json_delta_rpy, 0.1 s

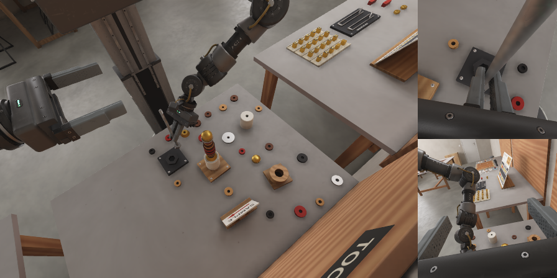R 477 -147 538, -1 99 -14, 100 1 0, 110. L 348 -61 132, 16 -69 -71, -97 -23 0, 9. Base. Camera 788 -123 756, -48 22 -85, 57 81 -11

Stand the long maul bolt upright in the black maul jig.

{"left": {"position": {"x": 0.6, "y": -5.5, "z": -6.7}, "grip": 0.00}}
